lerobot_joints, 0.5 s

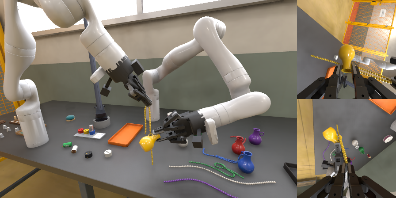R joints 45 31 17 82 -47 56 58, 471 140 272, 0 57 -82, -92 31 22, 4. L joints -17 61 -6 82 -48 92 -132, 493 182 147, -35 -89 -30, 6 -34 94, 24. Camera 883 -5 397, -90 34 -28, 36 93 -5
{"right_j1.pos": 45.4, "right_j2.pos": 31.2, "right_j3.pos": 16.5, "right_j4.pos": 82.4, "right_j5.pos": -46.8, "right_j6.pos": 56.4, "right_j7.pos": 58.0, "right_grip.pos": 5, "left_j1.pos": -16.7, "left_j2.pos": 61.2, "left_j3.pos": -6.1, "left_j4.pos": 82.2, "left_j5.pos": -48.5, "left_j6.pos": 91.8, "left_j7.pos": -132.4, "left_grip.pos": 28}

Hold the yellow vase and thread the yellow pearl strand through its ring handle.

{"right_j1.pos": 44.8, "right_j2.pos": 32.0, "right_j3.pos": 15.5, "right_j4.pos": 84.6, "right_j5.pos": -47.9, "right_j6.pos": 53.7, "right_j7.pos": 60.3, "right_grip.pos": 0, "left_j1.pos": -16.7, "left_j2.pos": 61.3, "left_j3.pos": -6.2, "left_j4.pos": 82.2, "left_j5.pos": -48.5, "left_j6.pos": 91.9, "left_j7.pos": -132.3, "left_grip.pos": 0}
